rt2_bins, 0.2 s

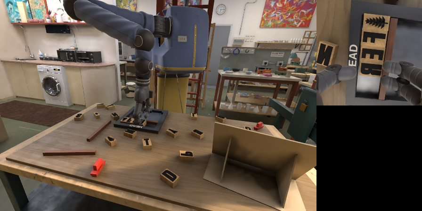R 652 -437 931, -2 -4 -100, -90 43 0, 44, tips 0 -34 159, 15 33 160, -15 33 160. Base. Camera 1318 -522 1266, -90 23 -36, 24 97 3

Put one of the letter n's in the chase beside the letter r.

0 138 120 134 134 125 171 177 128 127 128 128 130 128 128 129 128 128 128 128
